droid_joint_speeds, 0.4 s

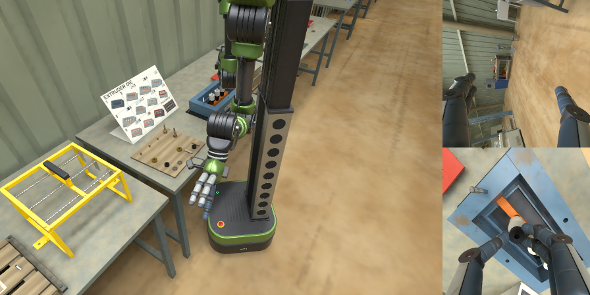R joints 93 -29 121 14 -55 157, 89 -480 978, -2 1 -100, -28 96 1, 16, tips 0 -17 145, 12 17 146, -12 14 146. L joints 68 -5 135 0 -100 0, 260 664 1246, 36 87 -34, -13 -32 -94, 126, tips 0 75 145, 12 -74 147, -12 -74 147. Torso joints 833. Base. Camera 252 1067 1846, -8 -73 -68, -100 10 1

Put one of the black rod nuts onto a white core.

[0.01, 0.00, -0.04, 0.01, 0.03, -0.02, 1.00, 0.000, 0.000, 0.000, 0.000, 0.000, 0.000, 0.000, 0.000, 0.000, 0.00, 0.00, 0.00, 0.00, 0.00, 0.00, 0.00, 0.000, 0.000, 0.000, 0.000, 0.000, 0.000, 0.000, 0.000, 0.000, 0.000, 0.000, 0.000, 0.000]
